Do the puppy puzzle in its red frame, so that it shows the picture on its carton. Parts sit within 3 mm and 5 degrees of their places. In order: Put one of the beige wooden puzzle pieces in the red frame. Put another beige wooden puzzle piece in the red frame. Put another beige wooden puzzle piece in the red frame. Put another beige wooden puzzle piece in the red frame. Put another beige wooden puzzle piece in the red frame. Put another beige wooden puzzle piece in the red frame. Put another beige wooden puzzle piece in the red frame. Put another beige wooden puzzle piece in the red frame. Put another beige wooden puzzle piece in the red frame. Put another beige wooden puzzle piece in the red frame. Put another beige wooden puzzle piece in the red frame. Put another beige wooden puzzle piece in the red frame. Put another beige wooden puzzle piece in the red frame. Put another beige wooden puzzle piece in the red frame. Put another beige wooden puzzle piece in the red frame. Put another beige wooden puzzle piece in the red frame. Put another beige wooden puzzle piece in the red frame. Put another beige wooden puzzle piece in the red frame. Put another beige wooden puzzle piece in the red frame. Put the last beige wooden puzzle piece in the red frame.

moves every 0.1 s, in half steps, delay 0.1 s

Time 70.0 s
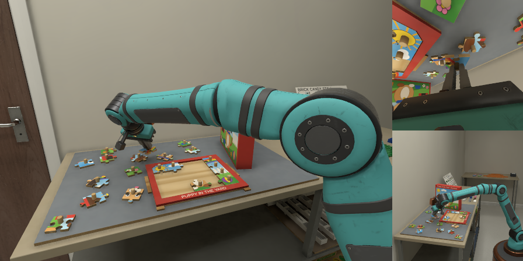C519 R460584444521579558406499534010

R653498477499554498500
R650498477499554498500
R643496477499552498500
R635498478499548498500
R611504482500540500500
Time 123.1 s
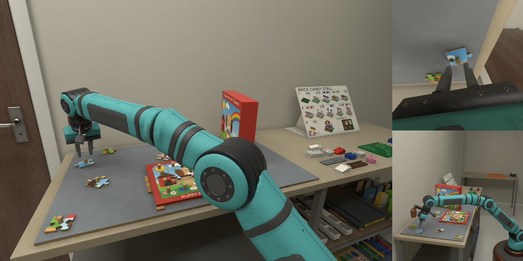C519 R392589436479593529418500443029

hold
hold
R502522497
R503540495
R503542495
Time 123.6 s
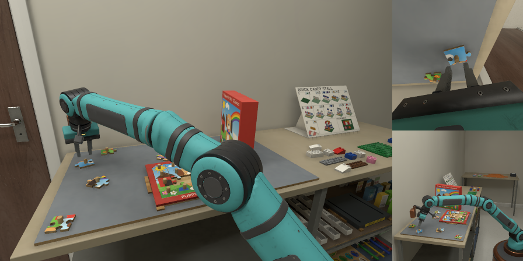C519 R392591436480593529418500443029

R502524497
R502506497
hold
hold
R503496500500500500472
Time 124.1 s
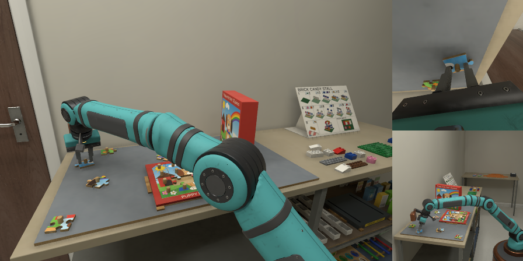C519 R392596436480593529418500443029

hold
hold
hold
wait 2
R507472497
R514450498502496501500
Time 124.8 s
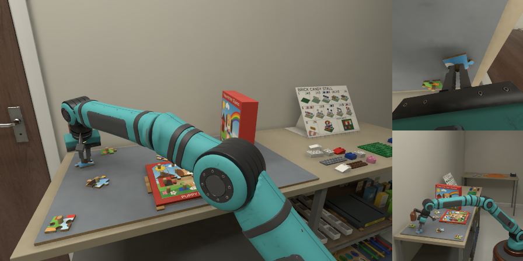C519 R392596436480594529418500443011

R534436497502478501500
R557442496500456500500
R585460494500432500500
R603476493499416501500
R614490493499406501500
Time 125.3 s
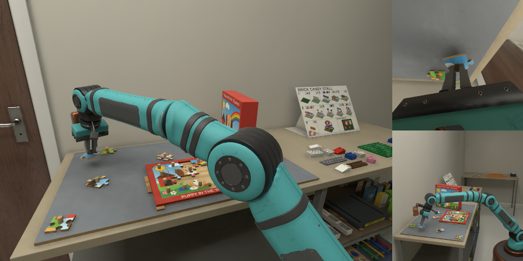C519 R404585436472593522439501421011

R617494492500402500500
R620498493500398500500
R624496492500396500500
R626496492498396500500
R625496491498396498500
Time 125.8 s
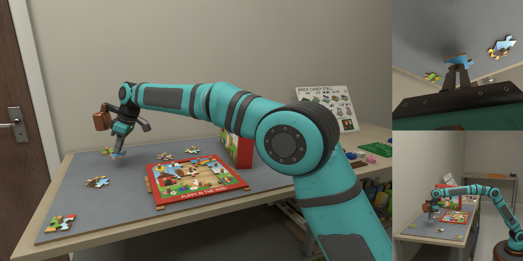C519 R431585434464593496514501401011

R625496491498396498500
R628498493499394497500
R630498494499394497500
R629496495498394499500
R627496494499398498500
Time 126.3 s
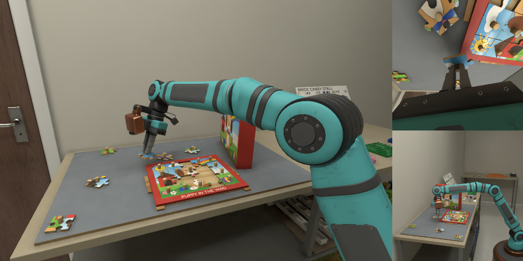C519 R459585433479593471582501443011

R623496493499400498500
R611498494500408496500
R597498496501418496500
R580504497502434496500
R566514498500448498500
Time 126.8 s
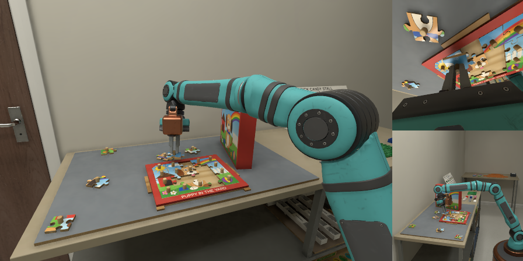C519 R484585432503593464599501512011

R545530499500468498500
R523542499500484498500
R509532498
hold
R503500499
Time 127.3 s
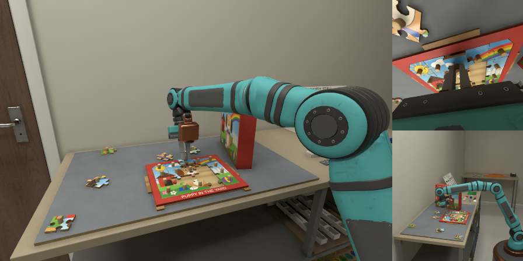C519 R491592432511593466595500531011

hold
hold
R503496499496500511500
R503494499494500519500
R504496499494502519500
R503502499496502511500
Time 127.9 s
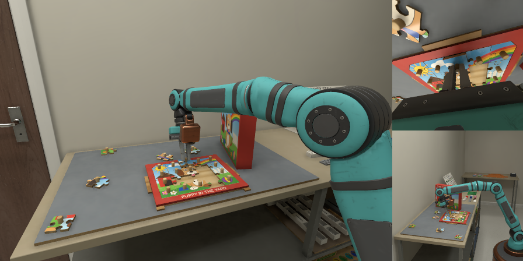C519 R492592432504593464595507531011

hold
hold
R503496499
R504496499
hold
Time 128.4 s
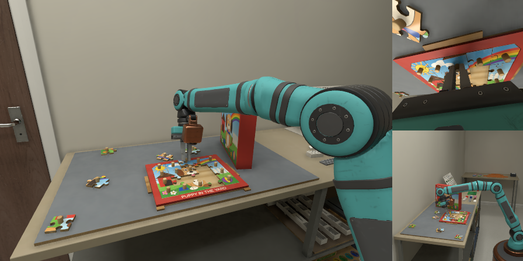C519 R492593432501593462595511530011

hold
hold
R503498497501498498500
R501500496502498494500
R501502496503498490500
R499502497504500489500
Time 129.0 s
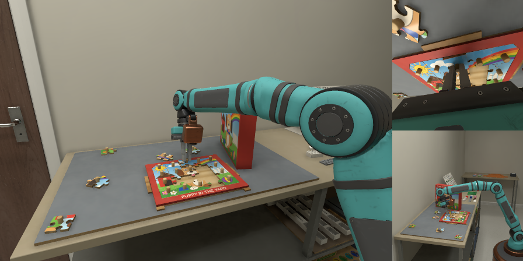C519 R492593432504593463595508531011

R501504498506500487500
R501506498506500489500
hold
R501502498
hold
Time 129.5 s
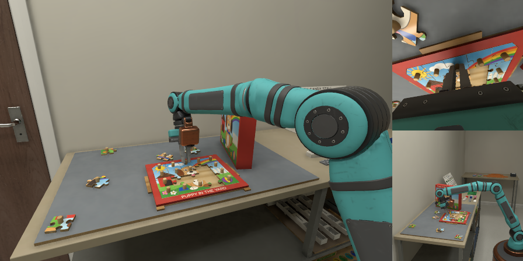C519 R492595432511593466595500531011

hold
R501498498500500500518
hold
hold
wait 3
R500474500
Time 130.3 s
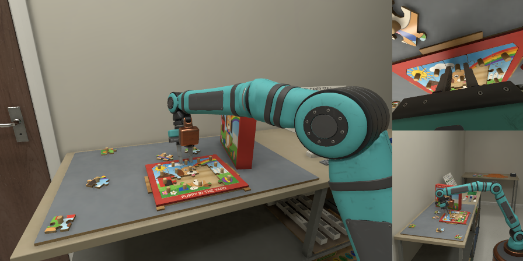C519 R492595432511593466595500531029

R494454506502502501500
R468454527514508502500
R437474551527518507500
R413492572539524510500
R408496579543528510500
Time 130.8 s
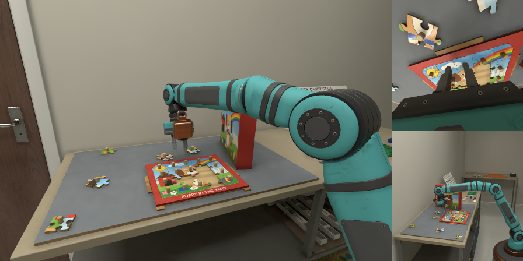C519 R482588440506597478598499522029

R417498569539524509500
R431502557533520506500
R461502535522512503500
hold
R498498502
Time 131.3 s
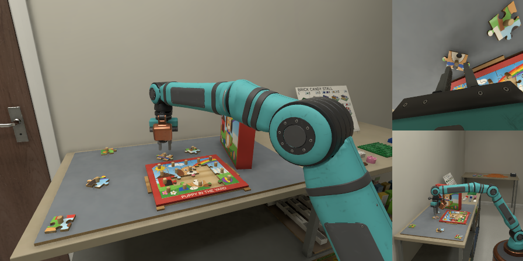C519 R468589452501600499600499509029

hold
hold
R500520498
R500540498
R500544498
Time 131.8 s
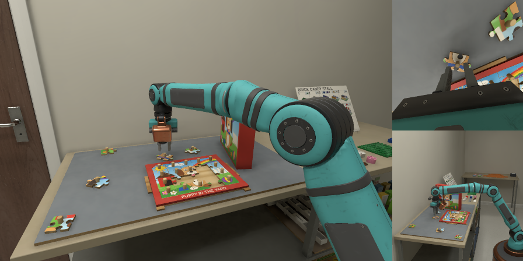C519 R468593452500600500600500509029

R502526498
R502508496
hold
R502498498
R502498498500500502472
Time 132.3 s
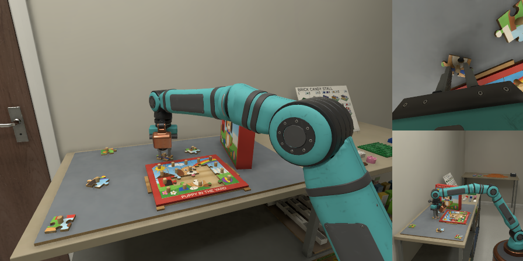C519 R468597452500600500600500509029

hold
R502496498
hold
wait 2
R505472494
R507450491500504500500
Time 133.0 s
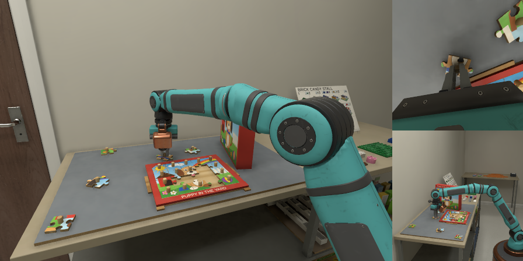C519 R468597452500600500600500509011

R516442479502522500500
R523452470500544500500
R532464457500566500500
R538472449500582500500
R544484441500592500500
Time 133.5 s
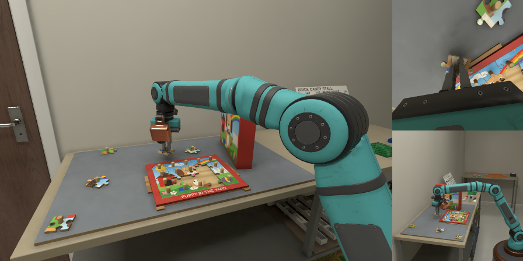C519 R472587446500600500598500479011

R547490438500598500500
R548494438500600500500
R547496437500600500500
R547496436500600500500
R546496437500602500500
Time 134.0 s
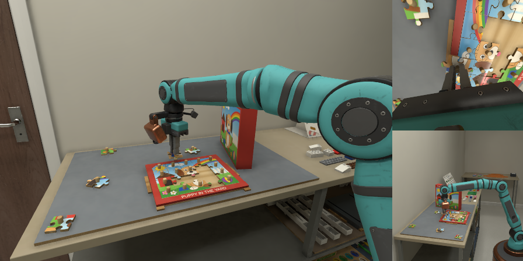C519 R483585432500600500555500416011

R548496437500602500500
R547496438500600500500
R547496439500598500500
R545498441500594500500
R539500446500586500500
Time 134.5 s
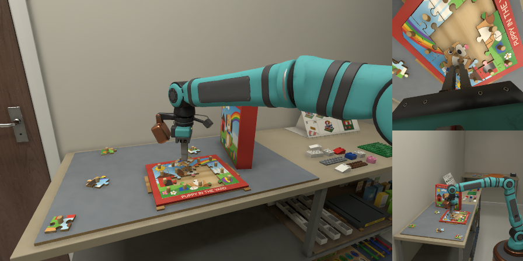C519 R493585418500600500478500402011

R534502452500576500500
R529506463500562500500
R524512469500548500500
R517528480500528500500
R508538488
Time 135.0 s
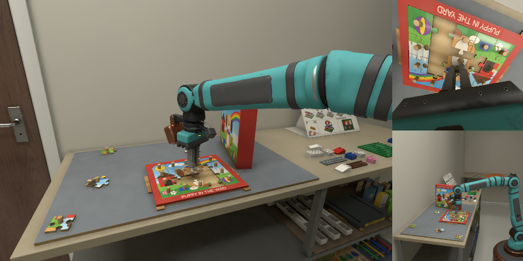C519 R500588409500600500432500426011

R504532493
hold
hold
hold
hold
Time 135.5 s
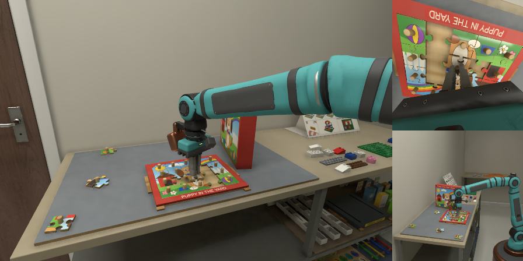C519 R500593408500600500431500428011

R503500500500502500500
R503504500
R503510500
R501514499
hold
hold
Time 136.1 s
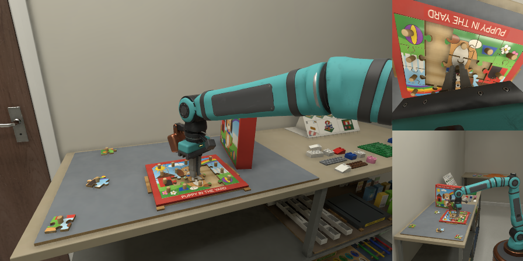C519 R500595408500600500430500429011

R501498499
hold
hold
R501498499500500500518
hold
hold
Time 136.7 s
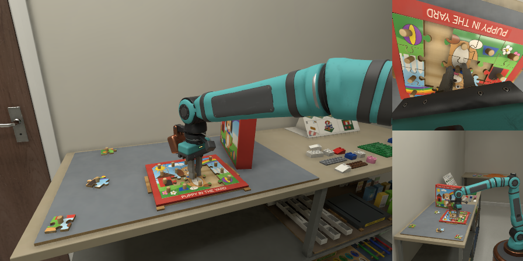C519 R500596408500600500430500429029

hold
R503496497
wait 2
R499474496
R492454491
R462454473
R431472453500498500500
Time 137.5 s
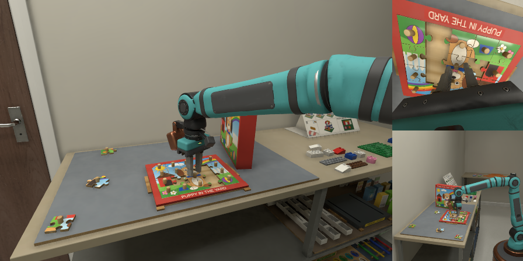C519 R498590407500600500430500429029

R400490435500496500500
R385496425
R379496420
R376498419499498501500
R378498420500496503500
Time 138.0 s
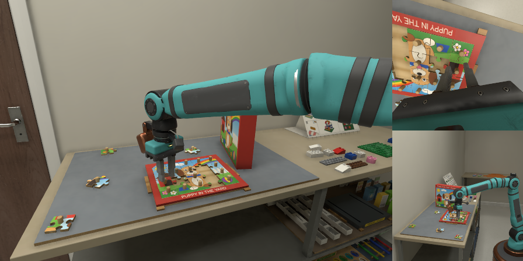C519 R472589391501600500432501427029

R378498420
R377498420500496500500
R378498419
R377498420499496501500
R378496421
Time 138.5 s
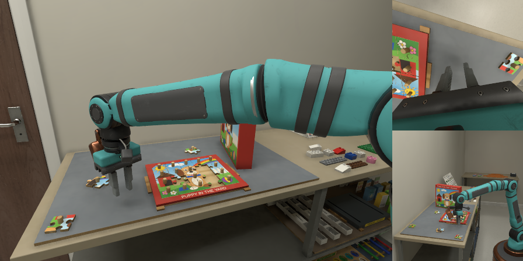C519 R444589373501600500434501425029

R383496422500496503500
R387498426
R404498435
R423498450498498501500
R456498470
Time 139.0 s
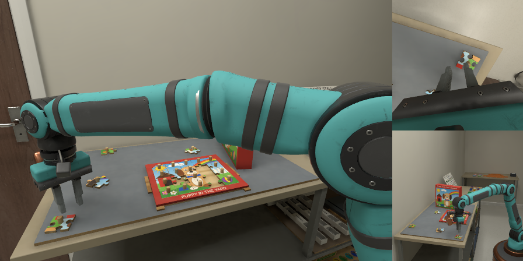C519 R420589357500600500435500424029

R481498484
hold
hold
hold
R502522499
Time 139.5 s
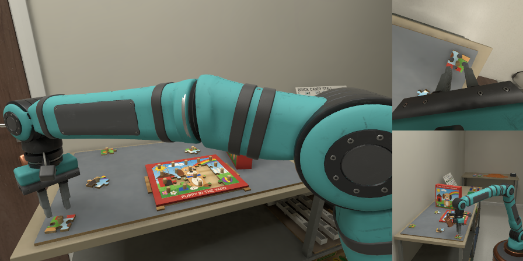C519 R417589355500600500436500423029

R502542499
R502544499
R502526499
hold
hold
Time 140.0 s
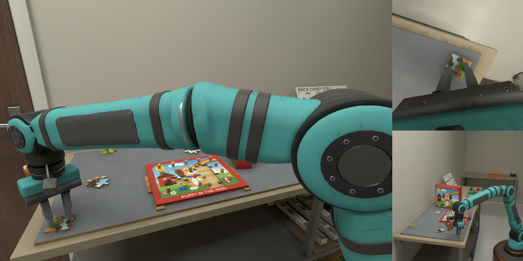C519 R417597356500600500436500423029

hold
R502498499500500500472
hold
hold
hold
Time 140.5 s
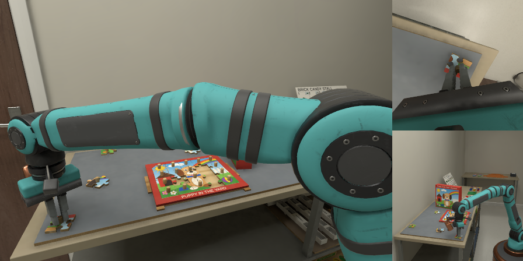C519 R417597356500600500436500423011

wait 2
R504474499
R512450505500496500500
R538434523501478502500
R566440542500458500500
R596458562500434500500
R615480573502420499500
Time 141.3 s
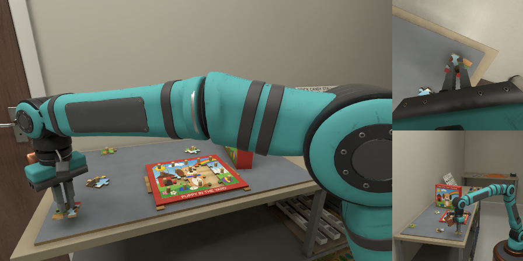C519 R425586361500600500450500414011

R627492582502412499500
R628496583502412499500
R628498583500410500500
R626498584500410500500
R627496584500408500500
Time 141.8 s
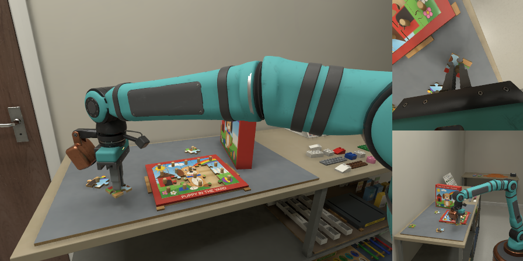C519 R453585380500600500516500401011

R626496584500410498500
R623496580501414498500
R615498574501420498500
R596506562503432500500
R573516548501446499500
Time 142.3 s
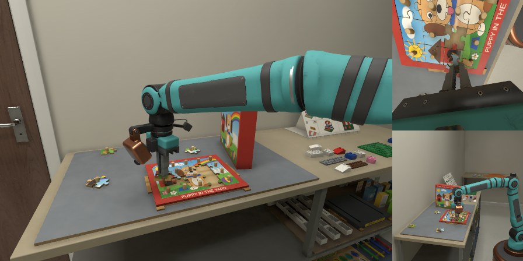C519 R480586398500600499575500434011

R545532528502468499500
R522542514
R507532503
hold
hold
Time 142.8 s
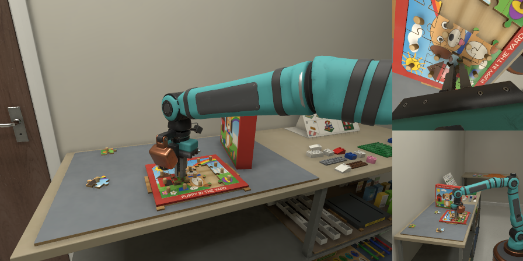C519 R488593404500600500586500449011

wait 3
R503498498
hold
hold
R501496497513500506500
R501494497524498509500
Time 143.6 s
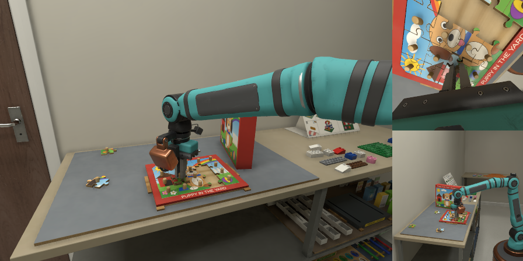C519 R488593404500600501586500449011

R503494493524498509500
R502496496
R502502499
R500504500
hold
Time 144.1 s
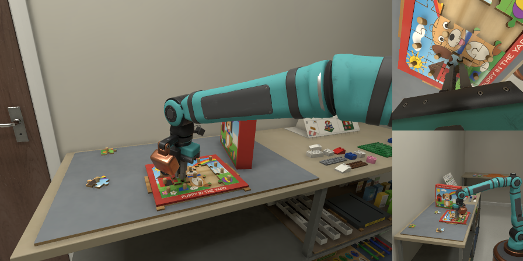C519 R488593403495599512586510450011

hold
R502498496
hold
R503498498
hold
R503496498
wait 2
R501498497500502488500
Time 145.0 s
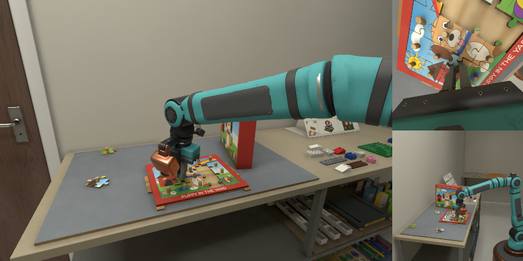C519 R488593403495599512586510450011

R499498498499502478500
R497500499495502475500
R498498501492502482500
R503496501492502491500
R503496501
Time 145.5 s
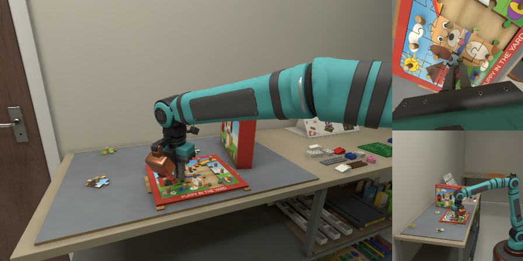C519 R488594403509599509586497449011

R503498501
hold
hold
hold
hold
R502498499498500504500
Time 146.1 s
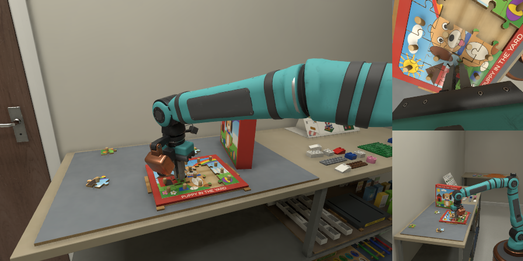C519 R488594404510599507586495449011

R502498499495500508500
R503500498493500511500
R503502498491500512500
R503504498493500511500
R502504499493500509500
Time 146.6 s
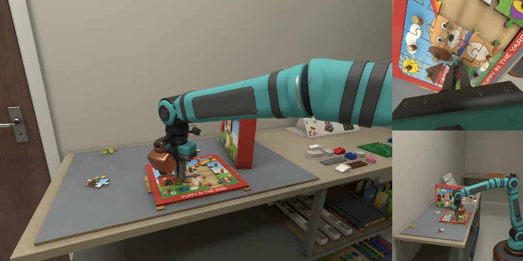C519 R488595404502600502586499449011

R502502499497500507500
R502500499498500504500
hold
hold
R501498497500500500518
